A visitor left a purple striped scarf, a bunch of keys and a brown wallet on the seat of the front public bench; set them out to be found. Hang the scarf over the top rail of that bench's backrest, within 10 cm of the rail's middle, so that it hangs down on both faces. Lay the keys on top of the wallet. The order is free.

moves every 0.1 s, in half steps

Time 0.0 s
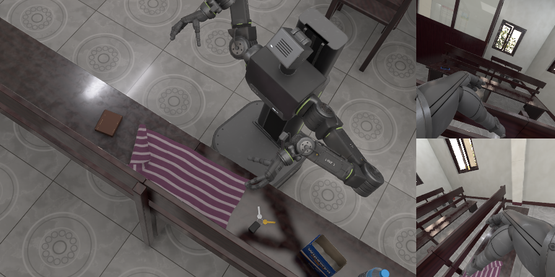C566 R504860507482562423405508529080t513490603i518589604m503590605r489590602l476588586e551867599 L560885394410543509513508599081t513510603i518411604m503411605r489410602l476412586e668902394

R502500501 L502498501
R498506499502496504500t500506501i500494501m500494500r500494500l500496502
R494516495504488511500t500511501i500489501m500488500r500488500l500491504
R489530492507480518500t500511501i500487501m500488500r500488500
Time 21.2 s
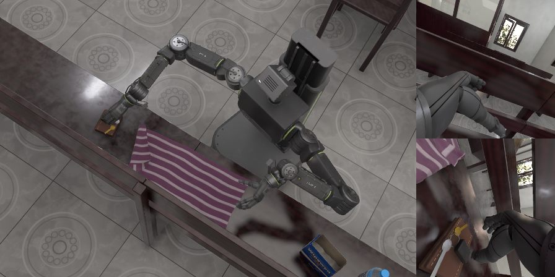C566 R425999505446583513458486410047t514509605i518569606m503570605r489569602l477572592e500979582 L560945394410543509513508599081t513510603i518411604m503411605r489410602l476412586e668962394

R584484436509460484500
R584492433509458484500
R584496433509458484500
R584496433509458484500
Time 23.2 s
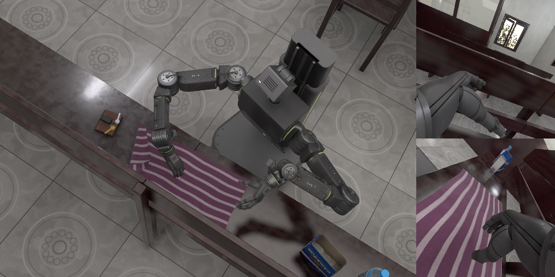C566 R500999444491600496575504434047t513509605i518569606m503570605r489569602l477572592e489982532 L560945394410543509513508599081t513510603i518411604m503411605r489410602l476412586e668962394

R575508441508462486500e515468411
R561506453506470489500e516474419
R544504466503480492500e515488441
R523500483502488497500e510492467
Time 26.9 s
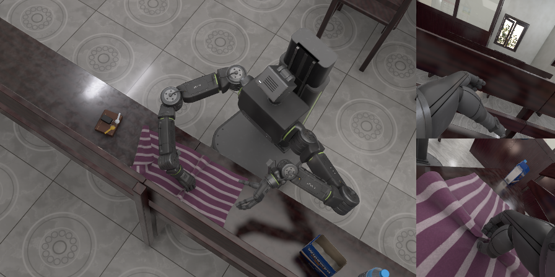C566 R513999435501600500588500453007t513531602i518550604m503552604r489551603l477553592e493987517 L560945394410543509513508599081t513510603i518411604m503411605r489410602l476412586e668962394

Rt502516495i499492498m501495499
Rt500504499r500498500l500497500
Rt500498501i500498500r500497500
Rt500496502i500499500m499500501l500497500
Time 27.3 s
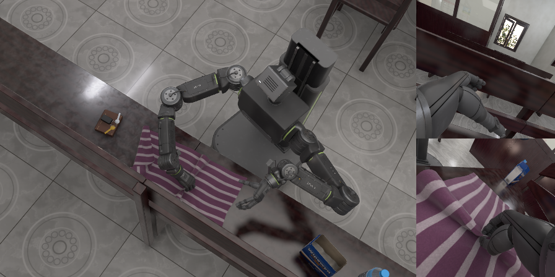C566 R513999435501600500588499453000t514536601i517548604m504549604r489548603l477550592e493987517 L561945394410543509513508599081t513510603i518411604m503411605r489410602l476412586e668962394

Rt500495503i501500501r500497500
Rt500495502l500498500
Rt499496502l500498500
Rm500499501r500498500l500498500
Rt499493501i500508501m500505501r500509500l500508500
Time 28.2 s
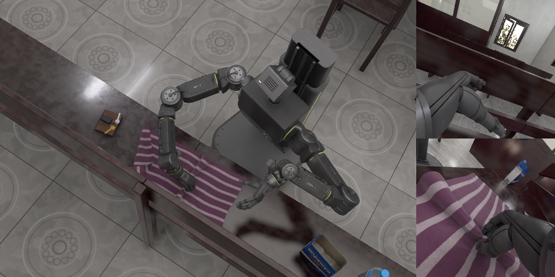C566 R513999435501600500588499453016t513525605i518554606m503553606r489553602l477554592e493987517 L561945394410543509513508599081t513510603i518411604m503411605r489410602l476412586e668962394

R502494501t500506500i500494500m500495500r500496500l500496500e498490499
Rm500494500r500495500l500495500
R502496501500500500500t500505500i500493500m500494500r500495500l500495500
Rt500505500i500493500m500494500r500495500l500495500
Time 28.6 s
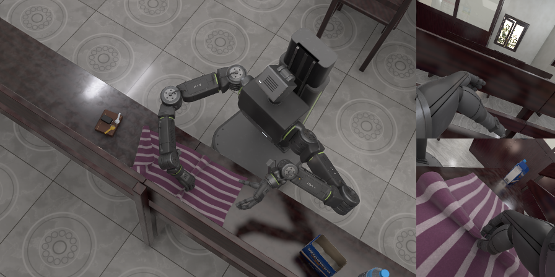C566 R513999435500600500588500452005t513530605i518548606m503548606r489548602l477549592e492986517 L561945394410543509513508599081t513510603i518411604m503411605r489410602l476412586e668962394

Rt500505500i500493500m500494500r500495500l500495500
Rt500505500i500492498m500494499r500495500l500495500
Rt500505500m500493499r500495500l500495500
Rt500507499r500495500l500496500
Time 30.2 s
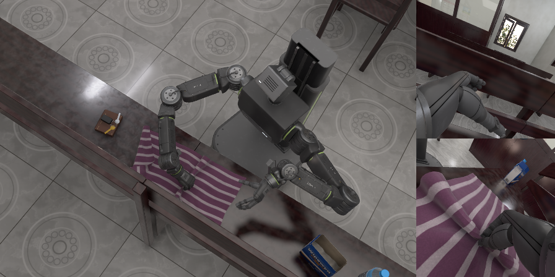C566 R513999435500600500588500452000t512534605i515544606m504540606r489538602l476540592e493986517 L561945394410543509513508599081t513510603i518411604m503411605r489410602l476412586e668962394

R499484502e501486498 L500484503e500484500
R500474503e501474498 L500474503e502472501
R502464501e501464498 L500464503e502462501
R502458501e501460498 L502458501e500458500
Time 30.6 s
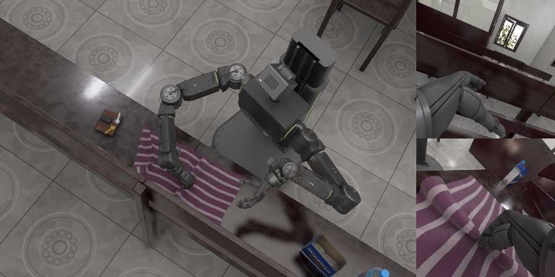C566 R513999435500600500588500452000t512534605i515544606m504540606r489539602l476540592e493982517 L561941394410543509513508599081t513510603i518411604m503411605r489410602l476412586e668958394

R500450500e501452498 L502450501e498452499
R499442502e501446498 L500442503e498446499
R500434503e500442500 L500434503e496442499
R500438503e500446500 L500438503e496444499
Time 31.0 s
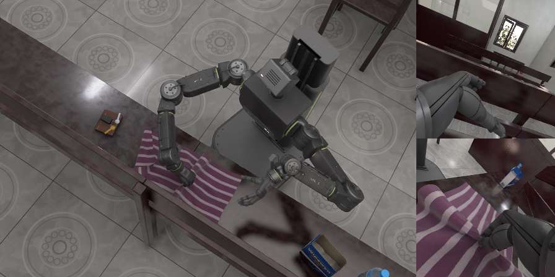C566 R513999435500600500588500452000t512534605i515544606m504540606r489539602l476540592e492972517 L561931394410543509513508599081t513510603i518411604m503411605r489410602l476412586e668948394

R502442501e501448498 L500442503e497446500
R500450500e501452498 L500450503e498450499
R502448501e501450498 L500448503e498450499
R500446503e501448498 L502446501e498448499
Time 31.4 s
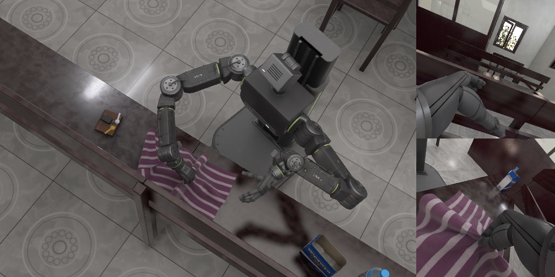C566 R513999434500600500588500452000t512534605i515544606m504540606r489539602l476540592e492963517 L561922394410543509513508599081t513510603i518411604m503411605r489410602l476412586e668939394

R500444503e501446498 L502444501e500446500
R499444502e501446498 L500444503e500446500
R500448500e501448498 L500448503e498448499
R502448501e501448498 L500448503e498448499
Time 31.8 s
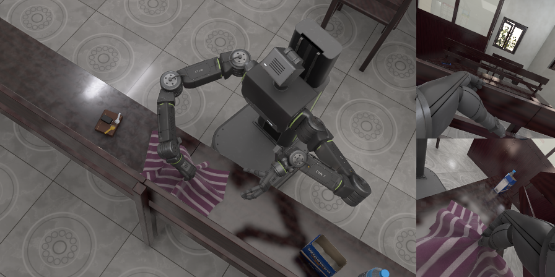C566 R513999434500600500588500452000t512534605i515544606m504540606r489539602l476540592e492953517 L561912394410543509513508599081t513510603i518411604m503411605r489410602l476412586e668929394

R502446501e501448498 L500446503e498446499
R500444503e501446498 L500442503e498444499
R500442503e501446498 L500442503e498444499
R500442503e501446498 L500442503e498444499
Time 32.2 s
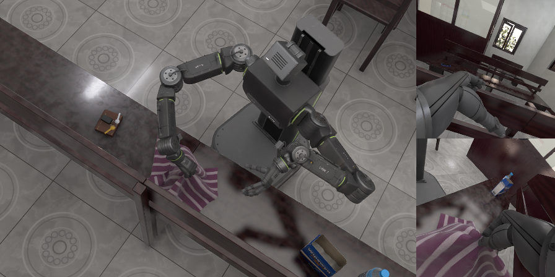C566 R513993435500600500588500452000t512534605i515544606m504540606r489539602l476540592e492943517 L561902394410543509513508599081t513510603i518411604m503411605r489410602l476412586e668919394

R502444501e501446498 L500444503e500444500
R500446503e500446497 L500444503e500444500
R500446503e500448497 L500446503e498448499
R499446502e501450498 L500446503e498450499
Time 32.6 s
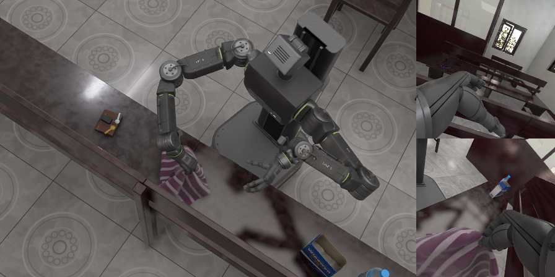C566 R513984435500600500588500452000t512534605i515544606m504540606r489538602l476540592e492933517 L561892394410543509513508599081t513510603i518411604m503411605r489410602l476412586e668909394

R500446500e502450497 L500448503e498450499
R502446501e501448496 L500446503e498448499
R502448501e501448498 L502448501e500448500
R500446503e501448498 L500446503e500446500
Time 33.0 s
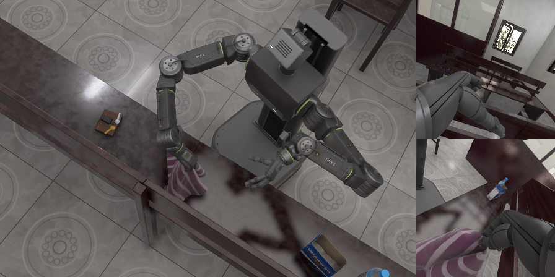C566 R513974434500600500588500452000t512534605i515544606m504540606r489538602l476540592e492924517 L561883394410543509513508599081t513510603i518411604m503411605r489410602l476412586e668900394

R500446503e501448498 L500446503e498446499
R500444503e501448498 L500444503e498446499
R500444503e501446498 L500444503e498446499
R500448503e501448498 L500448503e500446500
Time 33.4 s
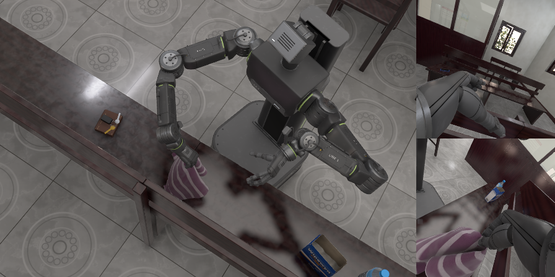C566 R513964434500600500588500452000t512534605i515544606m504540606r489538602l476540592e492914517 L561873394410543509513508599081t513510603i518411604m503411605r489410602l476412586e668890394

R500456503e502450497 L500454503e502450501
R500464503e502460497 L500464503e503458500
R502472501e502472497 L500474503e499468502
R502482501e501484496 L500484503
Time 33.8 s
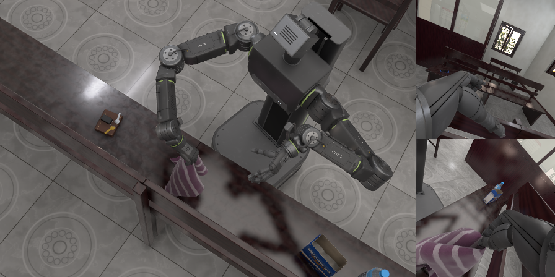C566 R513958435500600500588500452000t512534605i515544606m504540606r489538602l476540592e493906517 L560866394410543509513508599081t513510603i518411604m503411605r489410602l476412586e668882394

L500490503
hold
hold
hold
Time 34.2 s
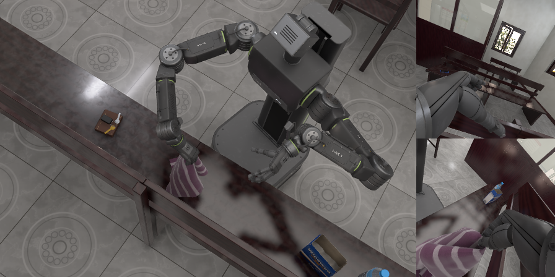C566 R513957434500600500588500452000t512534605i515544606m504540606r489538602l476540592e492906517 L560866394410543509513508599081t513510603i518411604m503411605r489410602l476412586e668882395

hold
hold
hold
hold
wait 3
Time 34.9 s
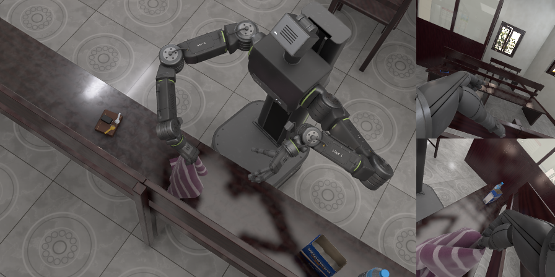C566 R513957434500600500588500452000t512534605i515544606m504540606r489538602l476540592e492906517 L560865394410543509513508599081t513510603i518411604m503411605r489410602l476412586e668882395

R493482502496508499500
R486464505491516498500
R477440507487526498500
R473426509485534496500
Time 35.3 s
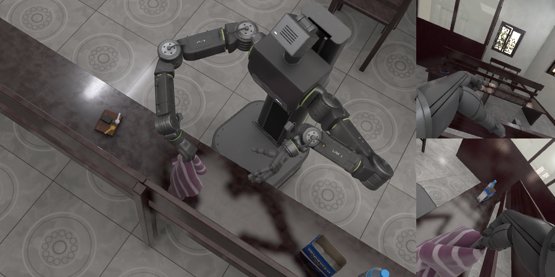C566 R511950435501600494582496443000t512534605i515544606m504540606r489538602l476540592e491904521 L560865394410543509513508599081t513510603i518411604m503411605r489410602l476412586e668882395

R470416510482538497500
R470412510481540495500e487464560
R473410509479540494500
R473410509479540494500
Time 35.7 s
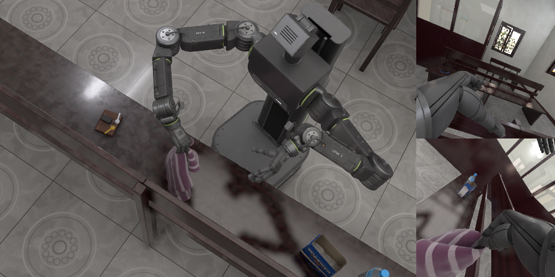C566 R505934436500598482565486425000t512534605i514544606m504540606r489538602l476540592e489898532 L560865394410543509513508599081t513510603i518411604m503411605r489410602l476412586e668882395

R473412509481540495500
R474412508481540495500
R474412508481540495500e500462546
R477410507481540495500
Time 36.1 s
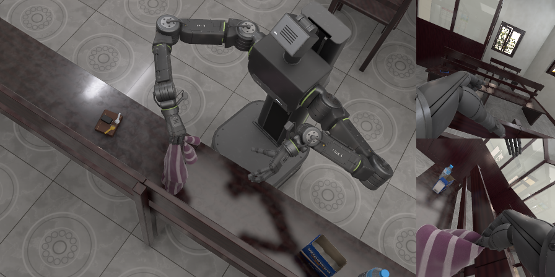C566 R500918436497596471544475414000t512534605i514544606m504540606r489538602l476540592e488892541 L560865394410543509513508599081t513510603i518411604m503411605r489410602l476412586e668882395

R477410507481540495500
R477410507479540494500
R477410507479540494500
R477410507481540495500
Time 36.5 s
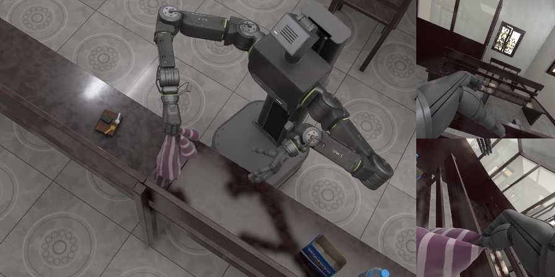C566 R495902437492592461520463409000t512534605i514544606m504540606r489538602l476540592e489885547 L560865394410543509513508599081t513510603i518411604m503411605r489410602l476412586e668881395

R478410506481540495500e508462519
R476412502481540495500e509460512
R472414497480540497500
R469416491480542497500
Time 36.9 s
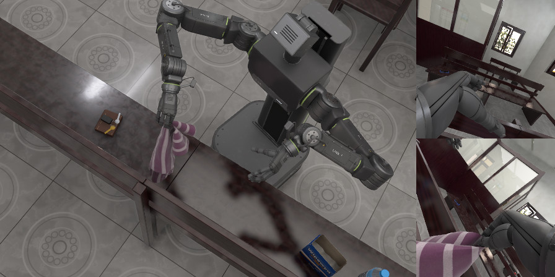C566 R490887437483587454497453412000t512534605i514544606m504540606r489538602l476540592e490879550 L560865394410543509513508599081t513510603i518411604m503411605r489410602l476412586e668881395

R462416481481542495500
R457418470481540495500
R450426454481538495500
R444434442482538497500
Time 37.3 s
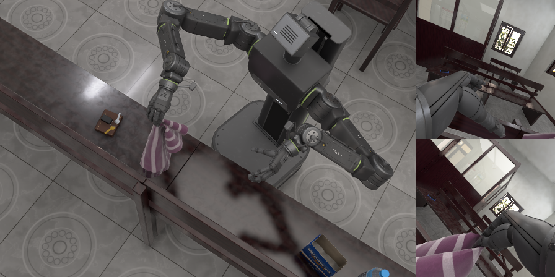C566 R482872430474582449475443422000t513534606i514544606m504540606r489538602l476540592e491874544 L560865394410543509513508599081t513510603i518411604m503411605r489410602l476412586e668881395

R438450430484532498500
R437464422487528498500e514482413
R437480417490520500500e516488409
R440488414492516501500e521492406
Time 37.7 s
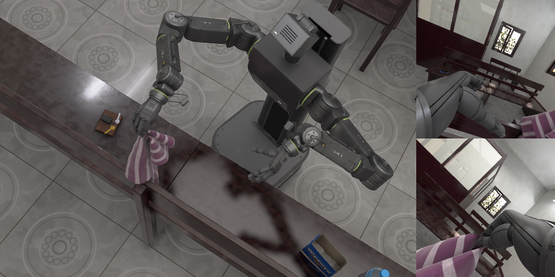C566 R470866416467579448462439431000t513534606i514544606m504539606r489538602l476540592e493870529 L560865394410543508513508599081t513510603i518411604m503411605r489410602l476412586e668881395

R443496414493512500500
R443502414494510501500
R443504414494510501500
R443504416494510501500
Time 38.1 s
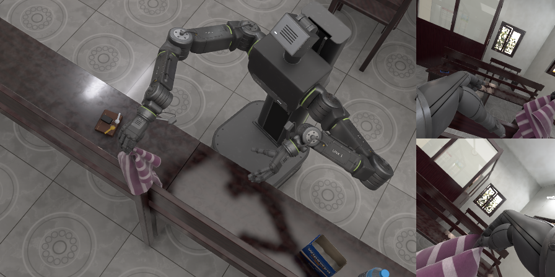C566 R459866400464578448457437435000t513534606i514544606m504539606r489538602l476540592e499870511 L560865394410543508513508599081t513510603i518411604m503411605r489410602l476412586e668881395

R453504429
R464502448497506500500
R479502471 L502498504
hold
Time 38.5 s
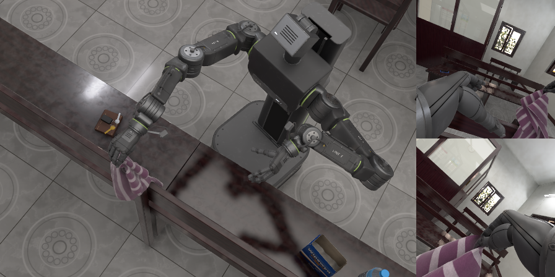C566 R453866391463577448455436437000t513534606i514544606m504539606r489538602l476540592e509871494 L561865394410543509513508599081t513510603i518411604m503411605r489410602l476412586e668881395

hold
hold
hold
hold
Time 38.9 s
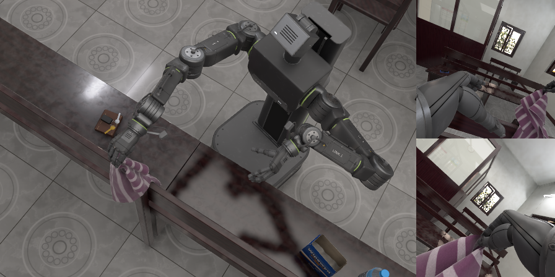C566 R453866390462577448455436438000t513534606i514544606m504539606r489538602l476540592e510872492 L561865394410543509513508599081t513510603i518411604m503411605r489410602l476412586e668881395

hold
R504500505
R504500508
hold
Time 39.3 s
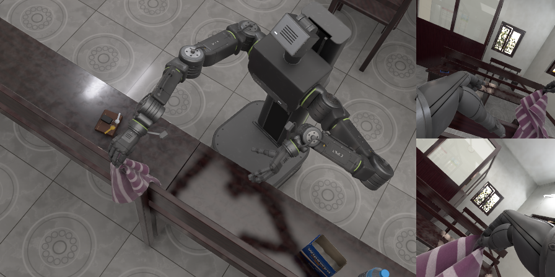C566 R453866391462577448455436438000t513534606i514544606m504539606r489538602l476540592e510872493 L561865394410543509513508599081t513510603i518411604m503411605r489410602l476412586e668881395

R502500507
hold
hold
hold
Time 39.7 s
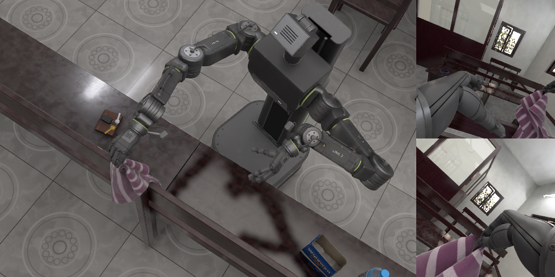C566 R453867391462577448455436438000t513534606i514544606m504539606r489538602l476540592e509872493 L561865394410543509513508599081t513510603i518411604m503411605r489410602l476412586e668881395

hold
hold
hold
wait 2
R498494499492500504500
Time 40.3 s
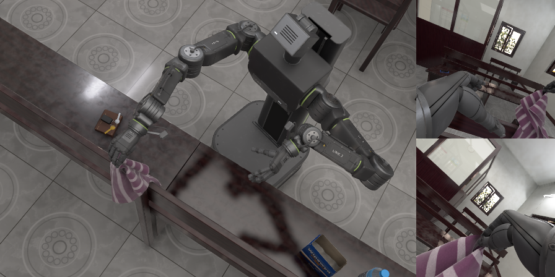C566 R453867391462577448455436438000t513534606i514544606m504539606r489538602l476540592e509872493 L561865394410543509513508599081t513510603i518411604m503411605r489410602l476412586e668881395

R495490494486500509500
R491488488478500516500
R491494486473500519500
R494520485477500517500
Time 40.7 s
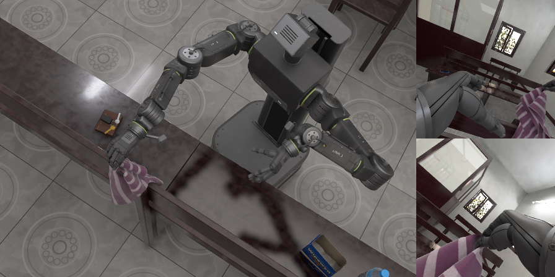C566 R451865387455565439462424447000t513534606i514544606m504539606r489538602l476540592e508874493 L561865394410543509513508599081t513510603i518411604m503411605r489410602l476412586e668881395

R498552489484500511500
R501576496e478546513
R504586501498498499500
R505590506502498497500
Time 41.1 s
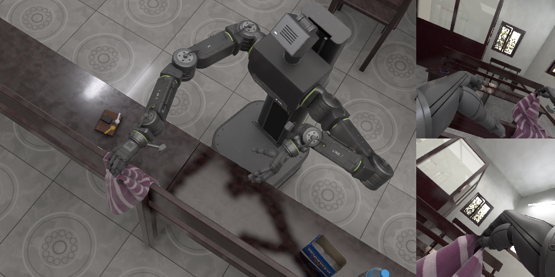C566 R451878386454561436464421450000t513534606i514544606m504539606r489538602l476540592e504881496 L561865394410543509513508599081t513510603i518411604m503411605r489410602l476412586e668881395

R507590508505498496500
R508588509506500495500
R510584507506500495500
R510582510505500496500
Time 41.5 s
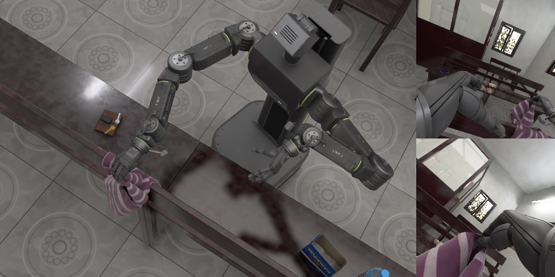C566 R453894387456565438462424447000t513534606i514544606m504539606r489538602l476540592e501891499 L561865394410543509513508599081t513510603i518411604m503411605r489410602l476412586e668881395

R510580510505500496500
R509580512505500496500
R509578512505500496500e496536509
R512578511505500496500
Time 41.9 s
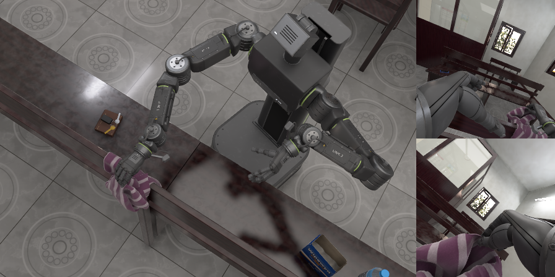C566 R454909388457568440461426445000t513534606i514544606m504539606r489538602l476540592e499899501 L561865394410543509513508599081t513510603i518411604m503411605r489410602l476412586e668881395

R512576511505500496500
R510566510504498495500
R507552510
R504530508501500498500
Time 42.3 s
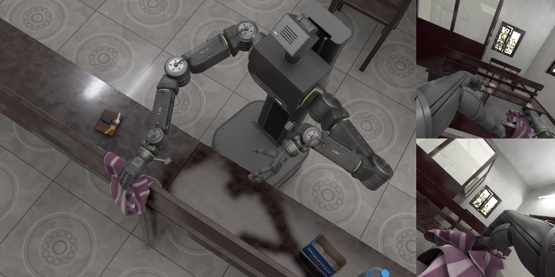C566 R456920390459570441459429443000t513534606i514544606m504539606r489538602l476540592e499905503 L561865394410543509513508599081t513510603i518411604m503411605r489410602l476412586e668882395

hold
hold
hold
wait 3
R499498502
